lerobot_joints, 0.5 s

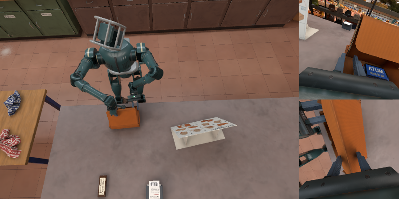R joints 115 10 -110 70 -62 85 -35, 522 -33 199, 0 0 -100, 100 0 0, 46. L joints 114 17 -140 131 -163 90 143, 483 115 120, 95 4 -32, 6 -100 5, 24. Torso joints 425. Base. Camera 1001 239 1414, -42 0 -91, 9 99 -4
{"right_j1.pos": 114.6, "right_j2.pos": 10.3, "right_j3.pos": -109.7, "right_j4.pos": 70.1, "right_j5.pos": -62.1, "right_j6.pos": 85.3, "right_j7.pos": -35.5, "right_grip.pos": 41, "left_j1.pos": 113.6, "left_j2.pos": 16.7, "left_j3.pos": -140.1, "left_j4.pos": 131.0, "left_j5.pos": -162.7, "left_j6.pos": 90.1, "left_j7.pos": 143.1, "left_grip.pos": 22, "t1.pos": 425.1, "forward.pos": 0.0, "left.pos": 0.0, "turn_left.pos": 0.0}

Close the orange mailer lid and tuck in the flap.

{"right_j1.pos": 114.4, "right_j2.pos": 10.3, "right_j3.pos": -109.9, "right_j4.pos": 70.1, "right_j5.pos": -62.3, "right_j6.pos": 85.0, "right_j7.pos": -35.5, "right_grip.pos": 41, "left_j1.pos": 124.3, "left_j2.pos": 36.2, "left_j3.pos": -142.0, "left_j4.pos": 139.2, "left_j5.pos": -153.9, "left_j6.pos": 72.6, "left_j7.pos": 127.2, "left_grip.pos": 22, "t1.pos": 425.0, "forward.pos": 0.0, "left.pos": 0.0, "turn_left.pos": 0.0}
